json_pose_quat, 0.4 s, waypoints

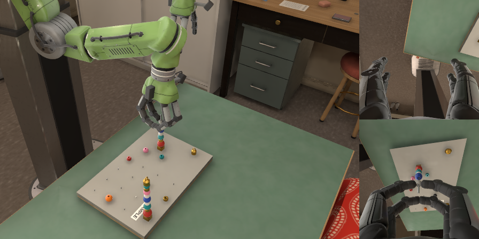R 418 -206 118, -5 -13 -99, 94 -33 0, 8, tips 18 -12 130, 18 11 130, -18 6 130, -18 -6 130. L 372 112 223, 0 0 -100, 0 -100 0, 126, tips 18 74 147, 18 -74 147, -18 -74 147, -18 74 147. Base. Camera 699 -861 726, -24 73 -63, 94 34 4
{"right": {"position": [0.418, -0.206, 0.118], "rotation": [0.040, 0.814, 0.577, -0.059], "gripper": 0.008, "thumb": [0.018, -0.012, 0.130], "index": [0.018, 0.011, 0.130], "middle": [-0.018, 0.006, 0.130], "ring": [-0.018, -0.006, 0.130]}, "left": {"position": [0.372, 0.112, 0.223], "rotation": [0.000, -1.000, 0.000, 0.001], "gripper": 0.126, "thumb": [0.018, 0.074, 0.147], "index": [0.018, -0.074, 0.147], "middle": [-0.018, -0.074, 0.147], "ring": [-0.018, 0.074, 0.147]}, "base": [0.000, 0.000, 0.000]}

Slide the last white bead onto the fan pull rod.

{"right": {"position": [0.418, -0.206, 0.102], "rotation": [0.040, 0.814, 0.577, -0.057], "gripper": 0.011, "thumb": [0.018, -0.014, 0.130], "index": [0.018, 0.012, 0.130], "middle": [-0.018, 0.007, 0.130], "ring": [-0.018, -0.007, 0.130]}}
